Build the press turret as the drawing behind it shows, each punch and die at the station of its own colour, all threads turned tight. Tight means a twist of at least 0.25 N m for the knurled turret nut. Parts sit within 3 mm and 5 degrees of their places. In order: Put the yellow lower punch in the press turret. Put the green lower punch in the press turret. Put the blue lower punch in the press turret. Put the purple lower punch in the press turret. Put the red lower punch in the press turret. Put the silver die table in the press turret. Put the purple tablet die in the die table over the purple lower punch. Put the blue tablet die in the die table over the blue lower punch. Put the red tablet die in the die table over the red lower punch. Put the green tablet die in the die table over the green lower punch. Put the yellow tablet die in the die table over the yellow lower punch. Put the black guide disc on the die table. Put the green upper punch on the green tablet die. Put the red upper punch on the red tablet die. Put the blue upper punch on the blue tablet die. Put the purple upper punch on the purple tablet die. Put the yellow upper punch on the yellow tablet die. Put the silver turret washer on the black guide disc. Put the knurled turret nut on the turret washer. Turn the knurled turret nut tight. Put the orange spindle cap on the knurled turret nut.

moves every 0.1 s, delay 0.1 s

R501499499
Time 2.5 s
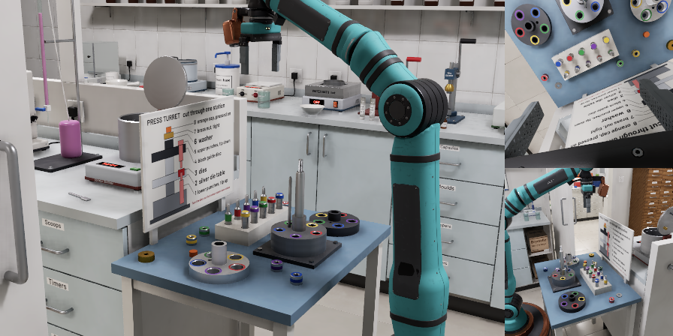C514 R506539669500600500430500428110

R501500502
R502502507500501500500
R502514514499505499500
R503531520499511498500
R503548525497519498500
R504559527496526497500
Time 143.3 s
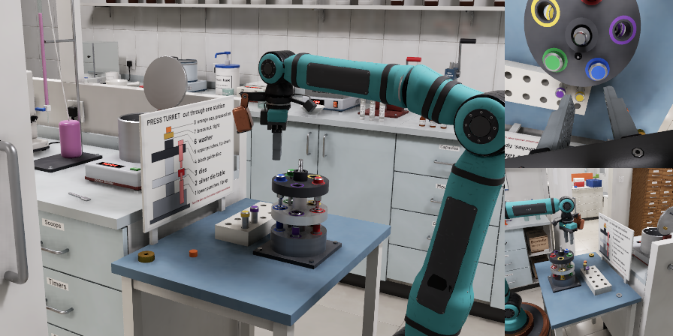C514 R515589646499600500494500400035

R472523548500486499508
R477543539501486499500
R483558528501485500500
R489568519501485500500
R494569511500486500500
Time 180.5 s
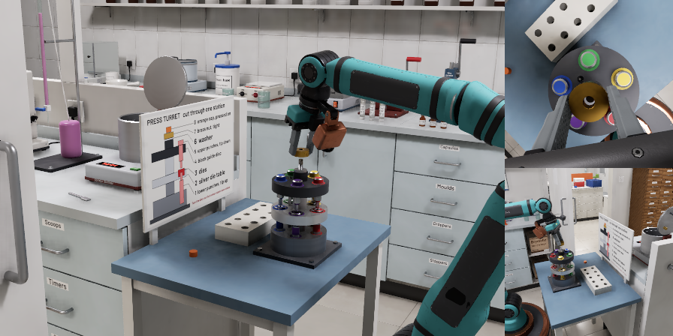C514 R532587640485595528588500547041

R501508499
R501510499
R501509499
R500510499
R500512499
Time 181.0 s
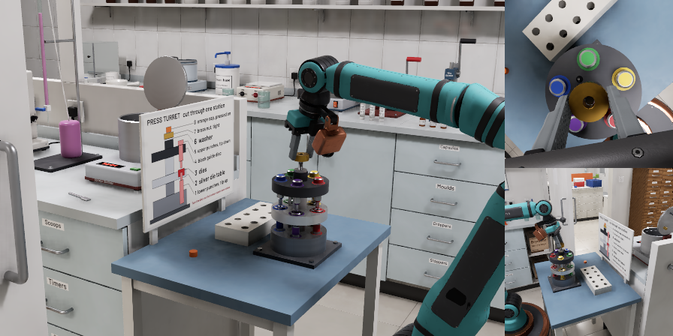C514 R532591640485595528588500547041

R500513499
R501512499
hold
R501503500
hold
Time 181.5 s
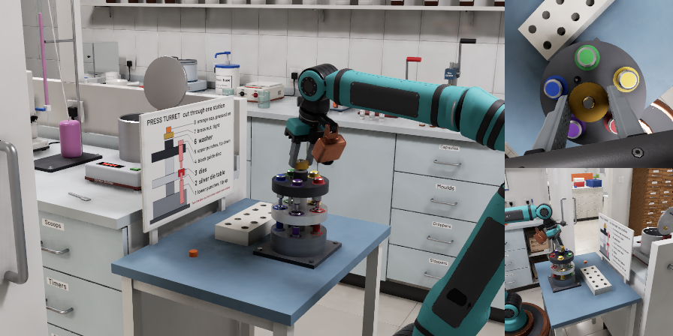C514 R532595640485595529588500547041

hold
R500499499
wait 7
R500499499500500500510
hold
hold
hold
R501500500499500500500
R501501500494500497500
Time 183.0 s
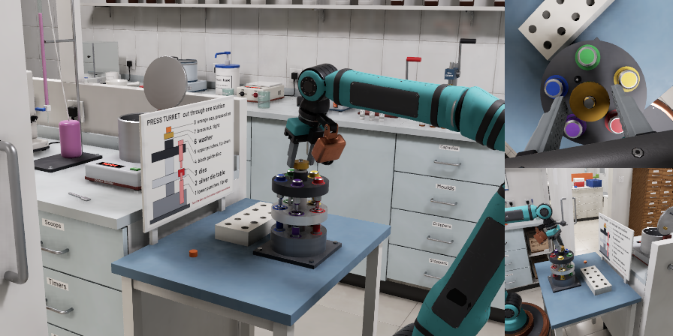C514 R532595639485595528588500547051

R501502499489500494500
R500502499485500492500
R501502499483500491500
R501501498483500491500
R501500498484500491500
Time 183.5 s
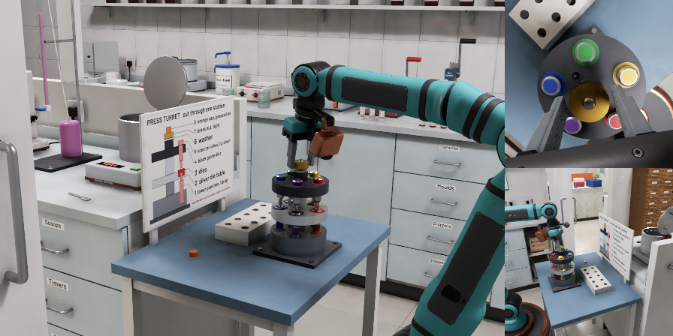C514 R532596639492599515588500547051

R501500499489500494500
R501499499494500497460
R501500499498500499460
R501499499499500500460
R501499499
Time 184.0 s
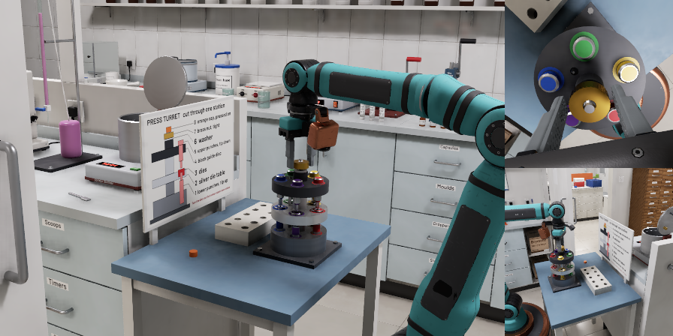C514 R533596639499600500588500547051

R501499499500500500500
R501499499500500500460
R501499499500500500490
R501499499500500500490
R501499499500505500490
R501499499500524500500
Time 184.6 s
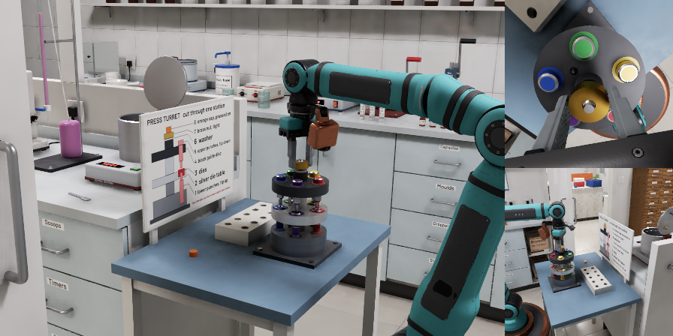C514 R533596639499600500588501547041

R501499499500546500500
R501499499500562500500
R501499499500569500500
R500499499500571500500
R500499499500572500500
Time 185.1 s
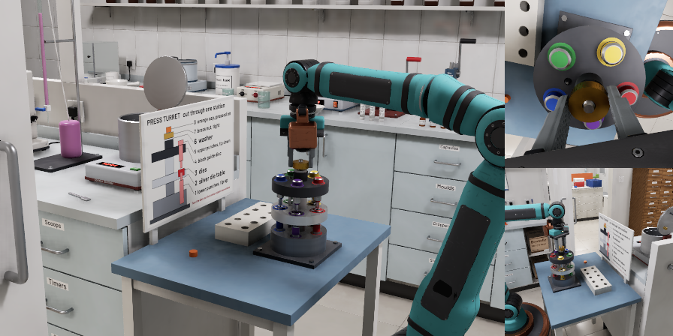C514 R533596639500600500596500470041

R500499499500572500500
R500499499500572500500
R500499499500571500500
R500499499500571500500
R500499499500571500500
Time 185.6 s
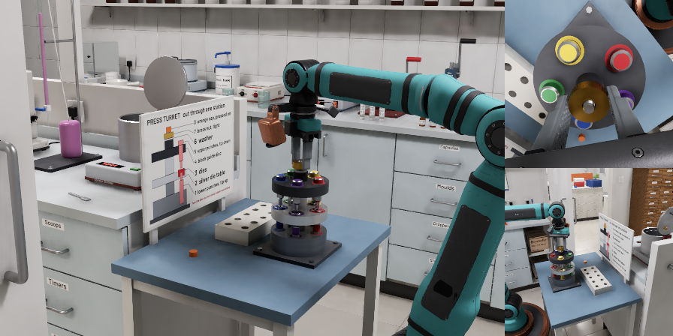C514 R533596639500600500536500407041

R500499499500572500500
R500499499500572500500
R500499499500572500500
R500499500500572500500
R500499500500572500500
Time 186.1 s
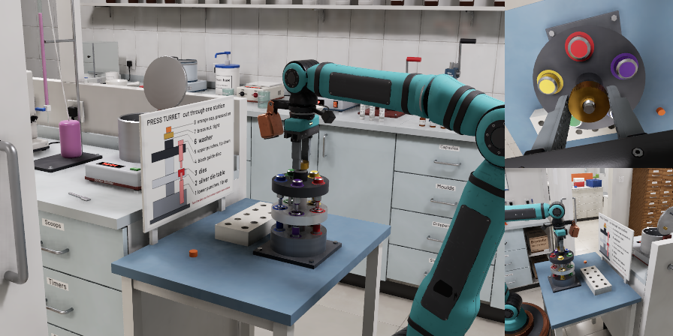C514 R533597639500600500432500426041

R500499500500572500500
R500499500500571500500
R500499500500571500500
R500499500500572500500
R500499500500572500500
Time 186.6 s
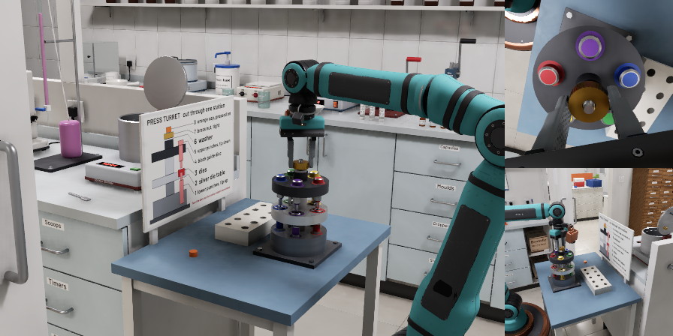C514 R533597639500600500400500507041

R500499500500572500500
R501499500500572500500
R501499500500572500500
R501499500500572500500
R501499500501571500500
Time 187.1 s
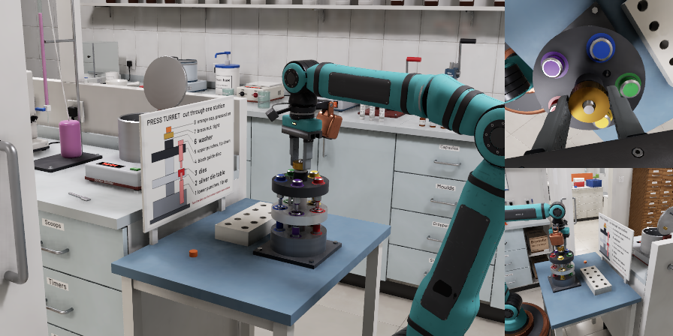C514 R533597639500600499454501589041

R501499500501571500500
R501499500501571500500
R501499499501560500500
R501499499500539500500
hold
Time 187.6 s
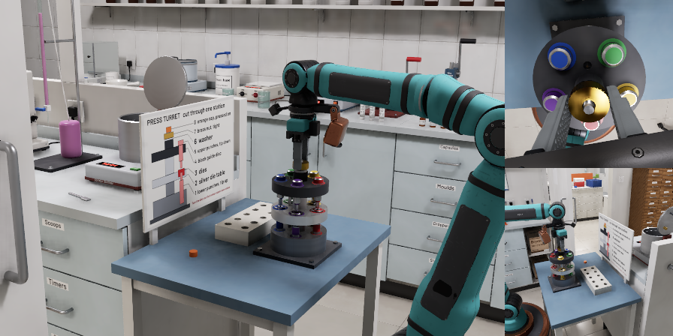C514 R533597639500600500544501590041

hold
hold
hold
R501499499501500500510
hold
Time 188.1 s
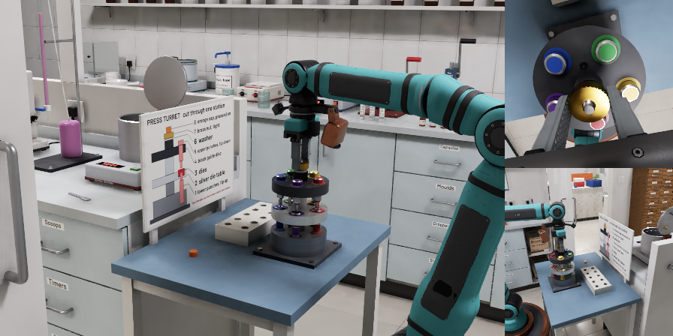C514 R533597639500600500553501585049

hold
R500499500500500500500
R500499500500496500500
R501499499500478500500
R502499499500456499500
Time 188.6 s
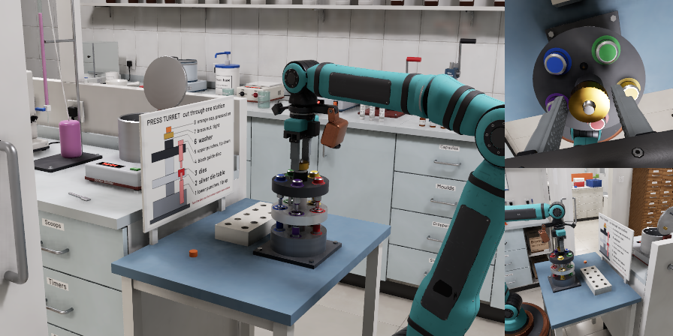C514 R533597639500600500548500588051

R502499498500439499500
R501499499501431500500
R501499499500429500500
R501499499500429500500
R501499499500429500500
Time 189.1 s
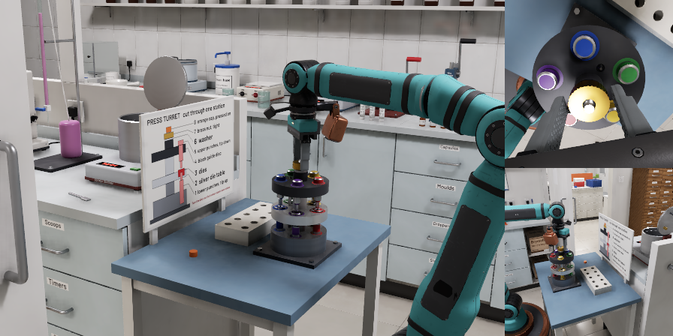C514 R533597639500600500459500591051

R500499499500428500500
R501499499500428501500
R501499499500428501500
R501499499500429501500
R501499499500429500500
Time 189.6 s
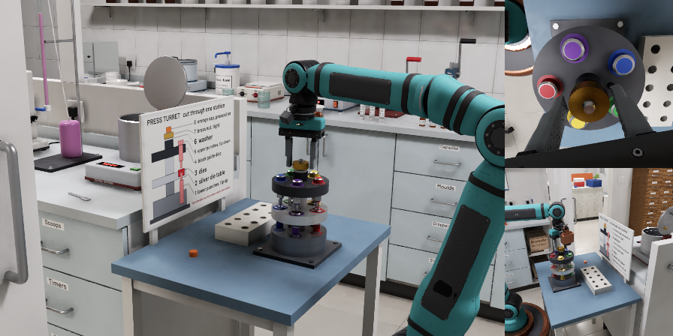C514 R533597639500600500403500524051

R501499499501428500500
R501499499500428500500
R501499499500428500500
R501499499500428500500
R501499500500428500500
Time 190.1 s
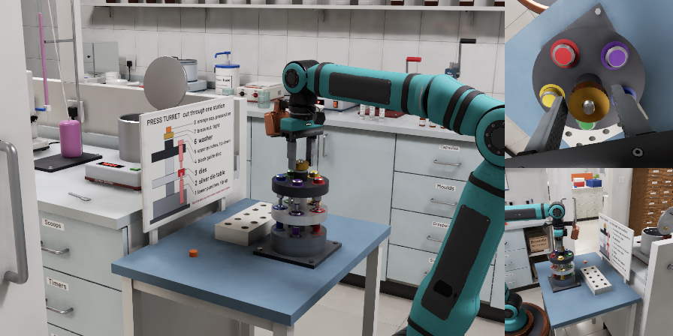C514 R533597639500600500428500431051

R501499499500429501500
R501499499499429500500
R501499499499429500500
R501499500500428500500
R501499500500428500500
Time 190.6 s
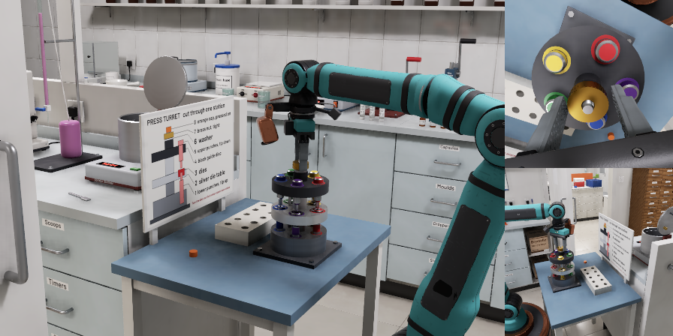C514 R533597639500600499519499402051

R501499499500428500500
R500499499500428500500
R500499499500428500500
R501499500500429500500
R501499500500429500500
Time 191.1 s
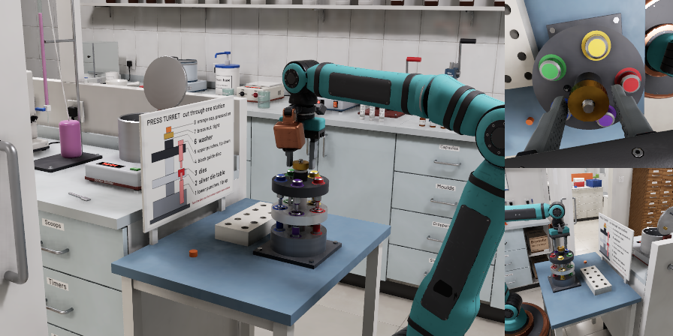C514 R533597639500600500597500474051

R501499499500429499500
R501499499500438499500
R501499499500459499500
R501499499500480500460
R501499499500493500460
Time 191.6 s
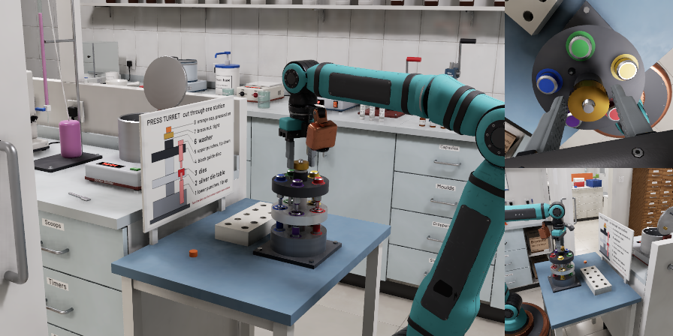C514 R533597639501600500589499546042

R501499499500499500460
R501499499500500500490
R501499499500510500490
R501499499500531500490
R501499499500552500500
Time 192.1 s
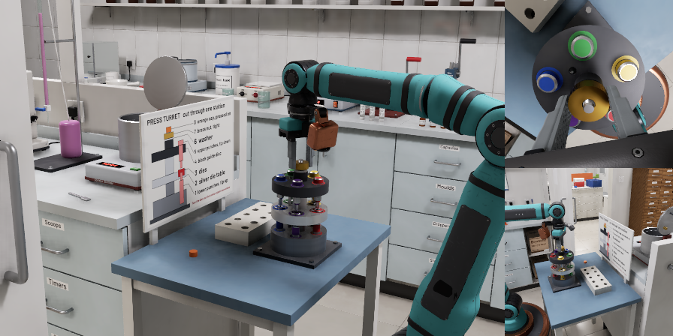C514 R533597639501600500592499538041

R501499499500565500500
R501499499500570500500
R501499499500571500500
R501499499500572500500
R501499499500572500500
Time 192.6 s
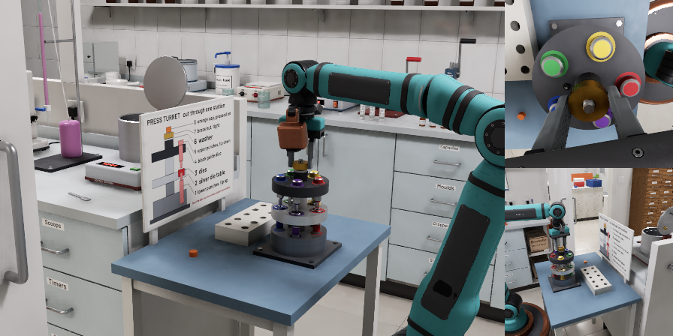C514 R533597639501600500590499456041

R501499499500572500500
R501499499500571500500
R501499499500571500500
R501499499500572500500
R501499499500572500500
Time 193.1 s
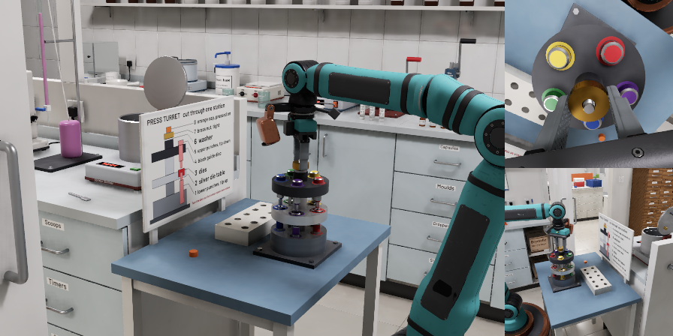C514 R533597639500600499511499401041

R501499499500572500500
R501499499500572500500
R501499499500572500500
R501499499500572500500
R501499499500572500500
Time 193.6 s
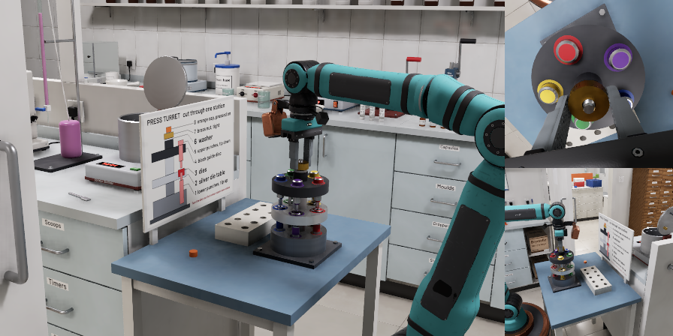C514 R533597639499600499416499446041

R501499499500571500500
R501499499500571500500
R501499499500572500500
R501499499500572500500
R501499499500572500500
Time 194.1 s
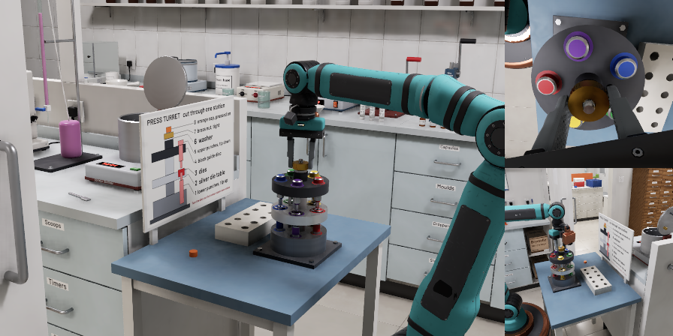C514 R533597639499600500406499533041

R501499499500572500500
R501499499500572500500
R501499499500572500500
R501499499500571500500
R501499499500571500500
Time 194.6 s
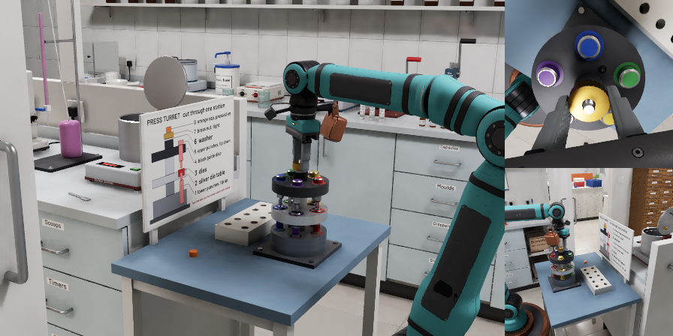C514 R533597639500600501488499599041

R501499499500570500500
R501499499500554500500
R501499499500532500500
hold
hold
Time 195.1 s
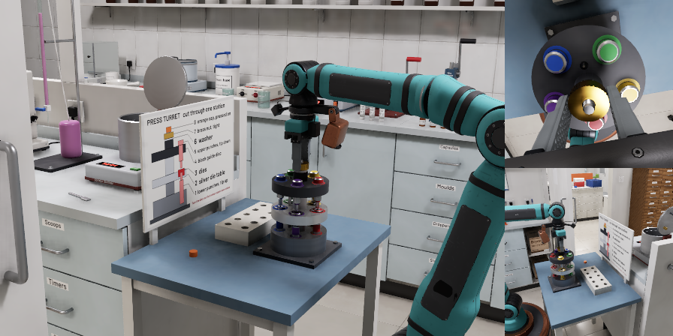C514 R533597639500600501552499586041

hold
hold
R501499499500500500510
hold
hold
hold
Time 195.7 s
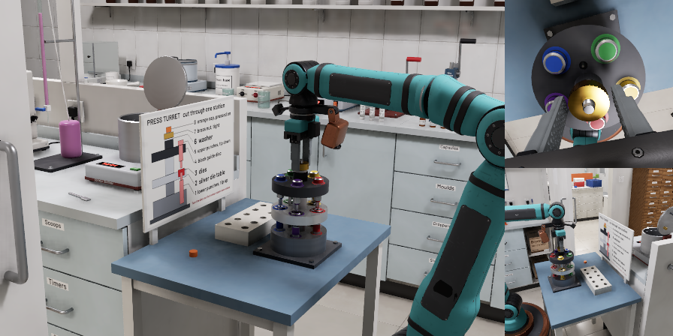C514 R533597639500600501552499585051

R500499500500492500500
R500499499500471500500
R500499499499450500500
R501499499499436500500
R501499499500431500500
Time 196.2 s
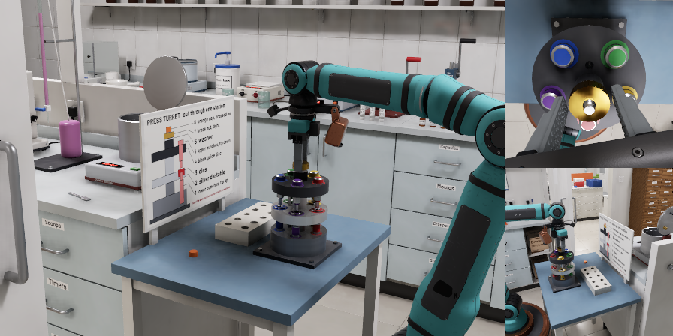C514 R533597639500600500521500598051

R501499499500429500500
R501499499500429500500
R501499499500428500500
R501499500500428500500
R501499499500428500500
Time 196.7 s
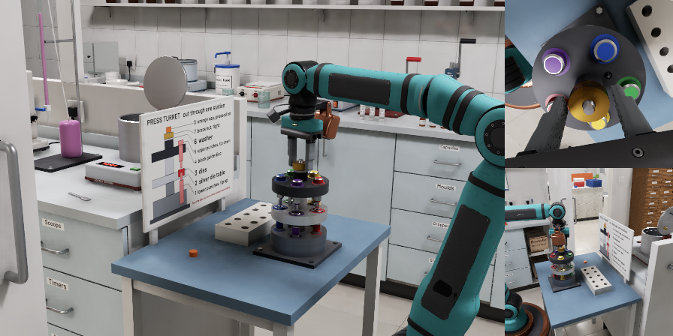C514 R533597639500600500429500571051

R501499499500429500500
R500499499500429500500
R501499499500429501500
R501499499500428501500
R501499499500428501500
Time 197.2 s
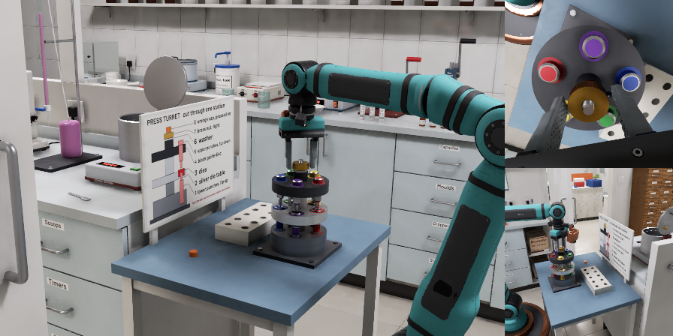C514 R533597639500600500402500479051

R501499500500428500500
R501499500500428500500
R501499499500429500500
R501499499500429500500
R501499499500429500500
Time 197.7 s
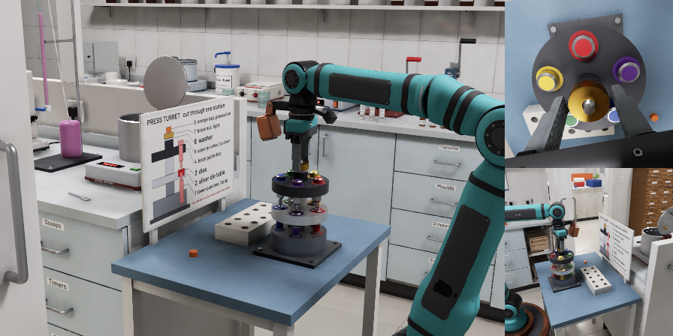C514 R533597639500600500476500403051

R500499500500428500500
R500499499499428500500
R501499499499428500500
R501499499499428500500
R501499499500429500500
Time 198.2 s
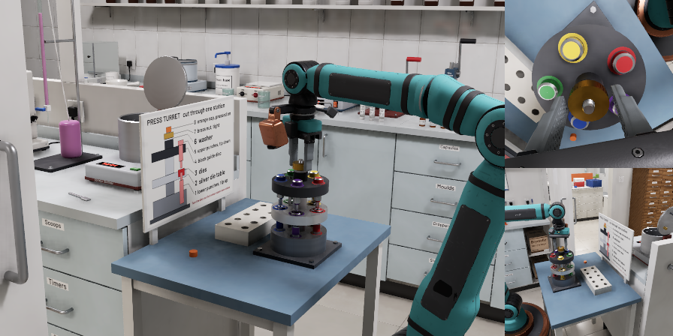C514 R533597639500600500569500428051

R501499499500429500500
R501499500500429500500
R501499500500428500500
R501499500500429500500
R501499499500444500500
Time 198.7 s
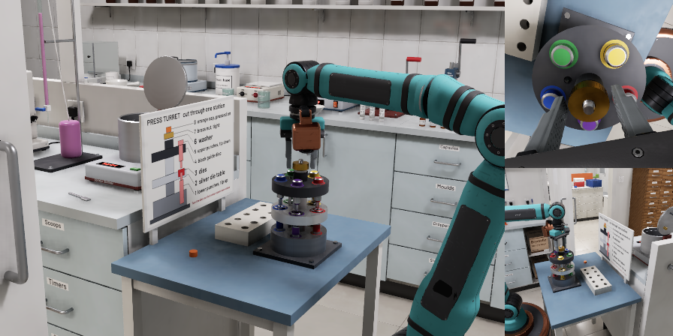C514 R533597639500600500600500510051

R501499499500466500460
R501499499500485500460
R501499499500496500490
R501499499500499500490
R501499499500501500490
